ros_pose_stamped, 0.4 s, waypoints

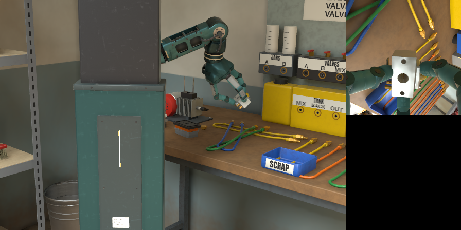R 165 -345 176, 15 -61 -78, -19 -79 58, 41, tips 0 -24 150, 28 16 152, -26 15 151. Base. Camera -1410 -169 505, 97 2 -24, 3 -100 1
pose: {position: {x: 0.1654, y: -0.3455, z: 0.1761}, orientation: {x: 0.941, y: -0.068, z: 0.102, w: 0.315}}
gripper: {position: 0.0406}
thumb: {thumb_x: 0.0000, thumb_y: -0.0239, thumb_z: 0.1501}
index: {index_x: 0.0278, index_y: 0.0160, index_z: 0.1519}
middle: {middle_x: -0.0258, middle_y: 0.0149, middle_z: 0.1512}
base: {forward: 0.0000, left: 0.0000, turn_left: 0.000}

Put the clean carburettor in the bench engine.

pose: {position: {x: 0.2098, y: -0.3275, z: 0.2136}, orientation: {x: 0.897, y: 0.204, z: 0.060, w: 0.388}}
gripper: {position: 0.0256}
thumb: {thumb_x: 0.0000, thumb_y: -0.0108, thumb_z: 0.1441}
index: {index_x: 0.0022, index_y: 0.0013, index_z: 0.1391}
middle: {middle_x: 0.0002, middle_y: 0.0039, middle_z: 0.1392}
base: {forward: -0.0001, left: 0.0000, turn_left: 0.000}
